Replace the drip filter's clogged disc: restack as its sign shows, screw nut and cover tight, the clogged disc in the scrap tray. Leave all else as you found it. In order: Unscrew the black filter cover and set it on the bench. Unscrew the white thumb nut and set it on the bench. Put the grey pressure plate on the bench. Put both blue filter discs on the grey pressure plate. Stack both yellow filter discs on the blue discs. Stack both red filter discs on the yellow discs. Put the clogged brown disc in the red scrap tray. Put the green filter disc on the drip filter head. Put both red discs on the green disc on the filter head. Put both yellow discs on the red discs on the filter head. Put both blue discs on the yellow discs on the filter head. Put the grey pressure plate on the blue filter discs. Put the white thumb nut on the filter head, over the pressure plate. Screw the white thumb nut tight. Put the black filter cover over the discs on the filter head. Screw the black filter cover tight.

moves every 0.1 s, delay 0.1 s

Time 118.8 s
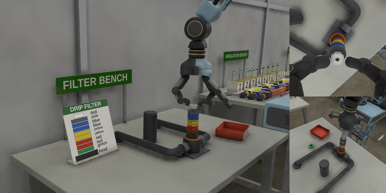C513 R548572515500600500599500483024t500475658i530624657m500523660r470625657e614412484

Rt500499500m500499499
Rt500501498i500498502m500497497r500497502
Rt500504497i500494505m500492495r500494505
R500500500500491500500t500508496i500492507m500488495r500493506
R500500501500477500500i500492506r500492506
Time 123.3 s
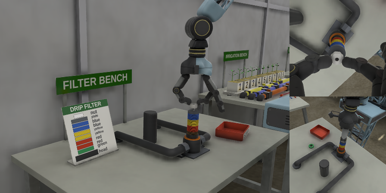C513 R549571515500600500599500484018t500477658i530598676m500518659r470597676e624414519

hold
hold
R500494500500501500500
R498488498500503500500
R490488490499506500500
R482493482499509499500
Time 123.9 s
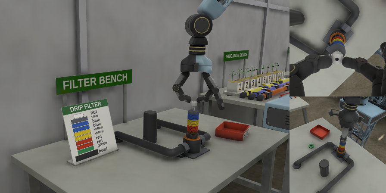C513 R547567513500600500598500479018t500477658i530598676m500518659r470597676e626413516

R473503475499511499500e476510512
R469511470499511499500e466516521
R468517469499510499500e459519517
R469521469499510500500
R470524470500510500500
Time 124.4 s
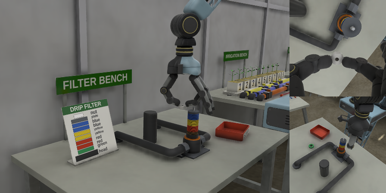C513 R531573498502600498592497460018t500477658i530598676m500518659r470597676e607421523

R471529471500510500500
R471534472499510500500
R472540473499511500500
R475545475499511499500
R479549480500511500500
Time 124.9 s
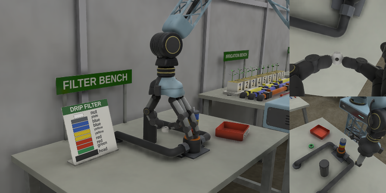C513 R518590484504600497583495445018t500477658i530598676m500518659r470597676e581436520

R485551486500511500500
R492543492500508500500
R497533497499505500500
R500521500
R501512501500501501500
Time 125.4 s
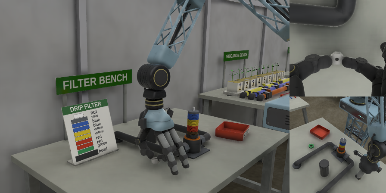C513 R512614478505600496574493433018t500477658i530598676m500518659r470597676e565449516

R500505500
hold
hold
hold
hold
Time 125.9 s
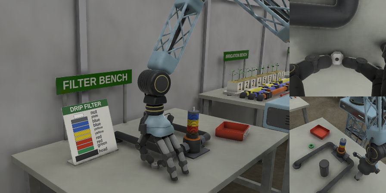C513 R512615478505600496574494433018t500477658i530598676m500518659r470597676e564450515

Rt500504498m500493497
R500500500500499500500t500501500m500499500
Rt500499500m500501500
R500500500500500500500
R500500500500501500500t500498500m500502500
Rt500497500i500509495m500504500r500509495
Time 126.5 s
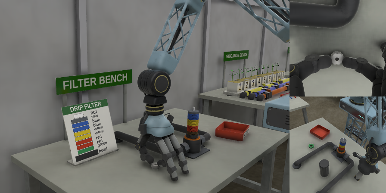C513 R512615478505600496574494433020t500476658i530598676m500519660r470597676e564450515

Rt500496500i500516491m500506500r500516490
Ri500516490r500516490
Ri500512491r500516489
R501498500i500506495r500513490
R501493500t500496500i500508494m500504500r500509493
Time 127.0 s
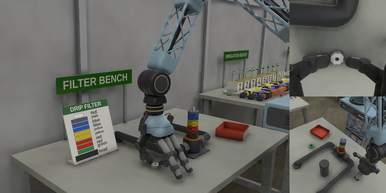C513 R512614478505600496574494433029t500472658i530613667m500525660r470621660e564450515

R501485501500503500500t500493500i500507495m500507500r500505495
R501471502500510500500t500493500m500507500
R503460503501518500500i500505496
R507451506502524500500i500506494
R512447511502527500500r500503497
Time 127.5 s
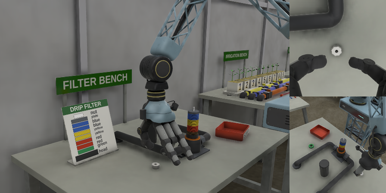C513 R513598480503600497555496417043t500466658i530621660m500533660r470619662e576438513

R518448517501529499500i500504496r500503497e547462488
R523453523501530499500r500506495
R528460528501531499500i500505496
R532467533501532500500i500505496r500507493
R537475537501533500500r500503497
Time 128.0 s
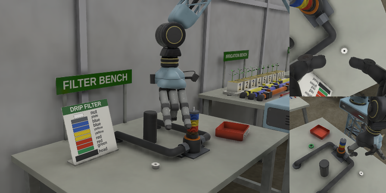C513 R528573495501600498495498400045t500465658i530624658m500533660r470623659e602419507

R539482538502533499500i500501499r500502498
R539490539502535499500i500501499
R537497538501535500500r500504496
R529502530501532500500
R520507521501526500500
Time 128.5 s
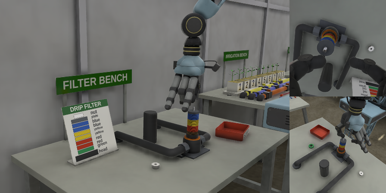C513 R545570512500600499442499419045t500465658i530623658m500533660r470622659e620412503

R510513510501516499500r500504496
R504517503501506499500
R500517500
R499514499500500500500
R500508500
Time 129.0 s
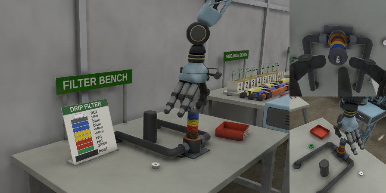C513 R548578515500600500430500428045t500465658i530623658m500533660r470622660e615414505

hold
R500499500
hold
hold
Rt500502500r500503497
Rt500506500m500497500
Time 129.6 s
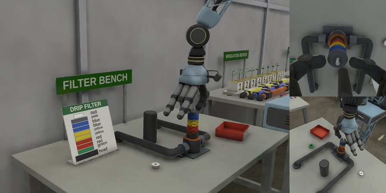C513 R548578515500600500430500428044t500465658i530623658m500533660r470622660e614414505

R500500499500501500500t500507500m500493500
Rm500490500
R500500500500499500500t500504500m500495500
Rt500501499i500501499m500497499
Rt500502498i500499501m500496497r500502498
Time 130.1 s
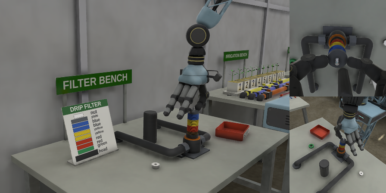C513 R548578515500600500431500428035t500470659i530623658m500528661r470621660e614414505

Rt500503498i500498501m500494497r500501499
R500500500i500498501m500495499r500500499
R500499500t500504499i500499501m500495499r500501499
Rt500505498i500495504m500494498r500501499
Ri500493505m500493497r500502498
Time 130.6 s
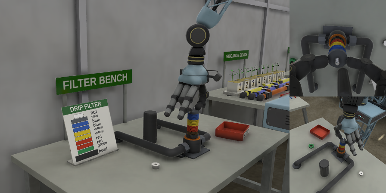C513 R548578515500600500431500428034t500470658i530621660m500527660r470617664e614414505

Rt500506498i500496503m500492497r500501499
Ri500496503m500491497
hold
R500498500t500507497i500496503m500489496r500502498
R500493500t500508496i500496502m500488495
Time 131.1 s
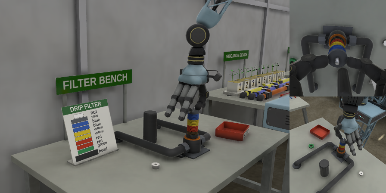C513 R548578515500600500431500428034t500470658i530613667m500527660r470613666e615414505

R501485500
R501474498t500509496i500497502m500487494r500503497
R502468494499500501500
R503476485t500510496i500497502m500485494r500504497
R506491477499500501500
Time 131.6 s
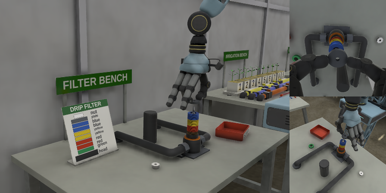C513 R549565510499600499430498428034t500470658i530608670m500527660r470610669e625410499

R507512467498500501500t500511495i500497502m500483492r500504497
R508528461498500502500
R508541461498500502500t500512495i500497502m500482492r500502498
R507548464498500502500i500497502m500481491r500502499
R507553470497500502500
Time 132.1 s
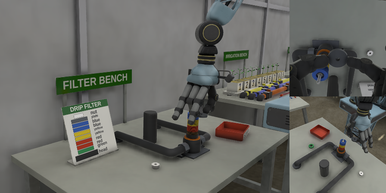C513 R552581493496600497430495428034t500470658i530604672m500527660r470609670e615413499

R506554475t500513494i500497501m500479490r500502498
R504555482498500502500
R503553487498500502500t500514493i500497501m500478489r500498501
R502545493i500497501m500477489r500494504
R501535497499500502500t500515492i500497502m500477488r500492505
